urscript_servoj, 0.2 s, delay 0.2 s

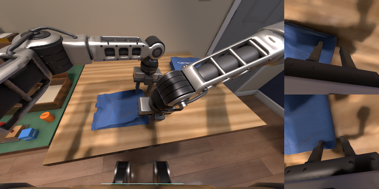R joints 105 26 -110 135 -108 64 106, 311 -23 859, 24 21 -95, 15 -97 -18, 47. L joints 92 5 -97 79 92 -94 -98, 443 -3 857, -3 18 -98, 15 -97 -18, 47. Torso joints 330. Base. Head 0 49. Camera 118 0 1200, 66 0 -75, 0 -100 0
servoj([1.8334, 0.4500, -1.9158, 2.3496, -1.8896, 1.1243, 1.8564]) # right
rq_move(146) # right
servoj([1.6078, 0.0902, -1.6902, 1.3775, 1.6042, -1.6403, -1.7025]) # left
rq_move(147) # left
set_torso([0.330])
set_base([0.000, 0.000, 0.0000])
set_head([-0.0011, 0.8507])

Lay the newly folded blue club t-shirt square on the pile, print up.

servoj([1.7855, 0.4403, -1.9503, 2.3409, -1.9649, 1.1174, 1.8787]) # right
servoj([1.5731, 0.0850, -1.7081, 1.3696, 1.5758, -1.6129, -1.7013]) # left
set_base([0.000, 0.000, -0.0001])
